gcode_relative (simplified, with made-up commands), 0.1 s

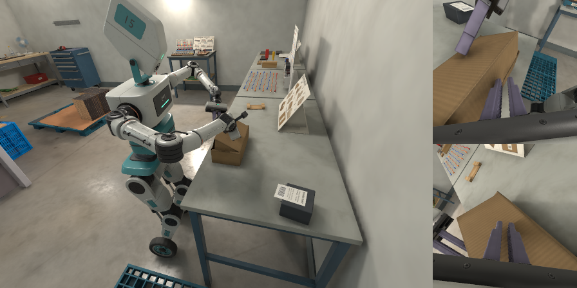R 507 59 130, 13 76 -63, 42 -62 -66, 12. L 388 109 116, 13 -82 -55, -90 -34 28, 13. Base. Camera 575 -887 699, -16 81 -57, 99 15 -6

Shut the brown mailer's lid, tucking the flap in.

T1 G91 G1 X2.1 Y-0.7 Z9.7 A0.0 B0.0 C0.0 S12.7
T2 G91 G1 X0.0 Y0.0 Z0.0 A0.0 B0.0 C0.0 S12.7
